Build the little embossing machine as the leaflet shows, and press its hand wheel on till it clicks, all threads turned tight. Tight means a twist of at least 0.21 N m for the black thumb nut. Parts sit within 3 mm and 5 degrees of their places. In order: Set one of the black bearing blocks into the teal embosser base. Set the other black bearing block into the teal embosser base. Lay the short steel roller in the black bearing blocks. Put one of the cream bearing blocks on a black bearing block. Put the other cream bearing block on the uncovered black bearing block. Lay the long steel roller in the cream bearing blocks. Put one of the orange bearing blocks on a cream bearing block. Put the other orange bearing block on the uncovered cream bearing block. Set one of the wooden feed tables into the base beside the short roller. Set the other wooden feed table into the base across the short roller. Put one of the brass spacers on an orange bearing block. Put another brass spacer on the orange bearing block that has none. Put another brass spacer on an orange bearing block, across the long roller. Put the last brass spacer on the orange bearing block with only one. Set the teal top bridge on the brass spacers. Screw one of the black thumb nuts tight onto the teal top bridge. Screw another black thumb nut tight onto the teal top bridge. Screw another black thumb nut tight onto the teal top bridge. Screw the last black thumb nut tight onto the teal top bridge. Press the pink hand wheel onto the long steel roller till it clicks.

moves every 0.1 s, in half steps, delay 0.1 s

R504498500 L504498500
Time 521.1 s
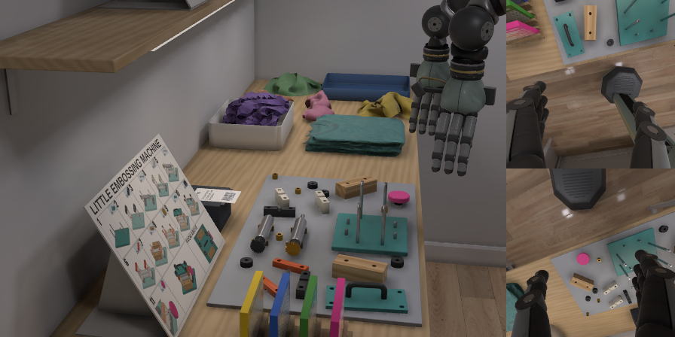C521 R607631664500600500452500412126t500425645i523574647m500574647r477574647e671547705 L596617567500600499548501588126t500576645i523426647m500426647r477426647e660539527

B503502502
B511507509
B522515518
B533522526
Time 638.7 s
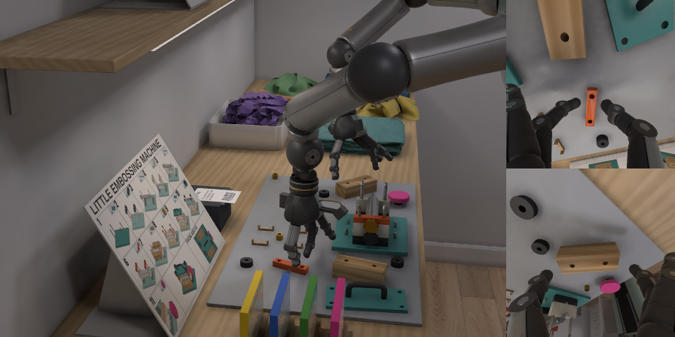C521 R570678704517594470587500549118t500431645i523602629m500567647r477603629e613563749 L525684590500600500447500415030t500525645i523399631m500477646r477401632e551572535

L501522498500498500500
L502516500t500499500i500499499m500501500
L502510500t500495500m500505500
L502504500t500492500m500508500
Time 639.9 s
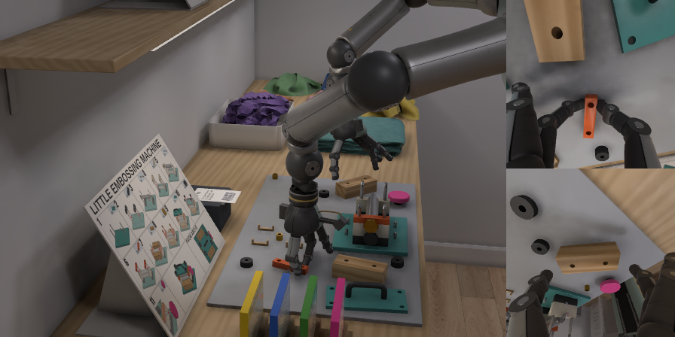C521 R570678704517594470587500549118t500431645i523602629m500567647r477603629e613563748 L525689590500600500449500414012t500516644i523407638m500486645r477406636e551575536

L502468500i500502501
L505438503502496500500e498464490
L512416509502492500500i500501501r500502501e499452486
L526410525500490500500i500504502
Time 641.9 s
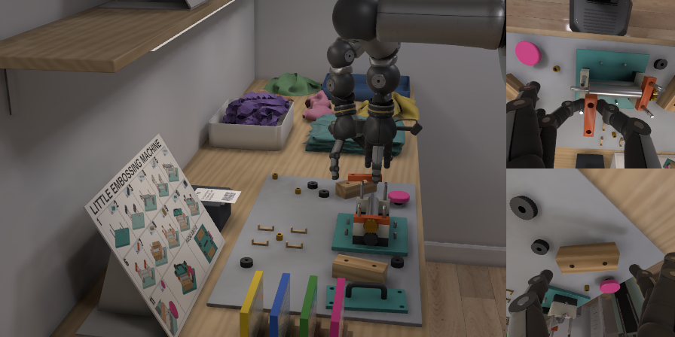C521 R570678704517594470587500549118t500431645i523602629m500567647r477603629e612563748 L573659647500600500481500402012t500516644i523419644m500486645r477421645e550557585

L510498506
L507498503
hold
hold
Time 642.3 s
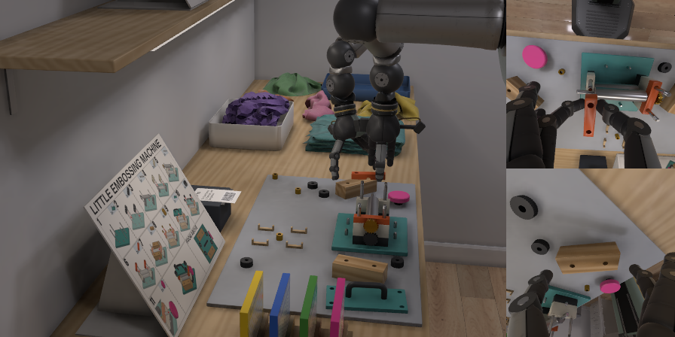C521 R570678704517594470587500549118t500431645i523602629m500567647r477603629e612563748 L575659649500600500481500402012t500516644i523419644m500486645r477421645e551557588

hold
hold
L501500498
hold
L505500497
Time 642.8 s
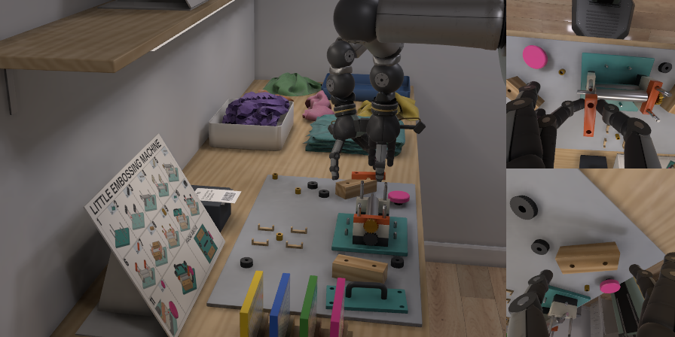C521 R570678704517594470587500549118t500431645i523602629m500567647r477603629e612563748 L575659649500600500481500402012t500516644i523419644m500486645r477421645e551557588

L510500498500500502500
L512500497
L512502497499500504500
L511502495
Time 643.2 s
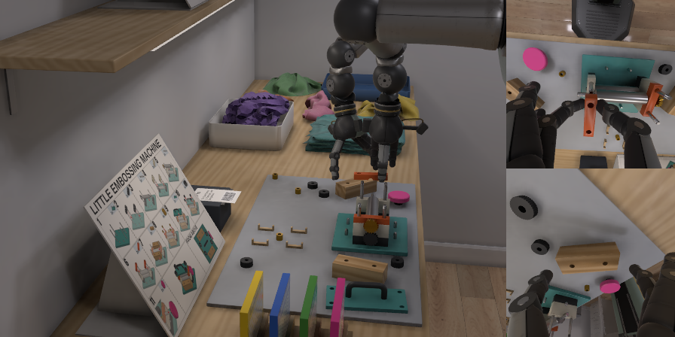C521 R570678704517594470587500549118t500431645i523602629m500567647r477603629e612563748 L576659649499600500480500402012t500516644i523419644m500486645r477421645e551558589

L512502497499502502500
L511504495
L509504496500500502500
L505506497
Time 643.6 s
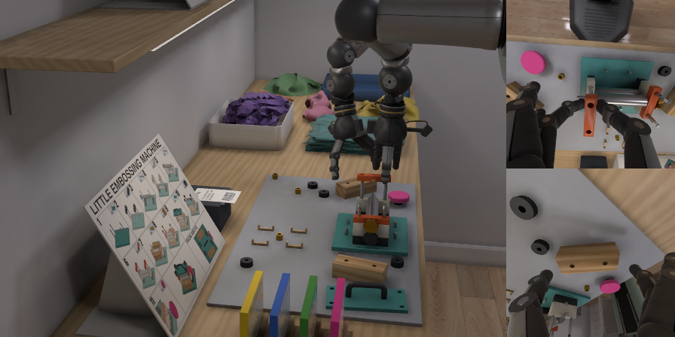C521 R570678704517594470587500549118t500431645i523602629m500567647r477603629e612563748 L578660649497600499480498402012t500516644i523419644m500486645r477421645e552558591

L503508497
L501510498
L502510500
L504508499
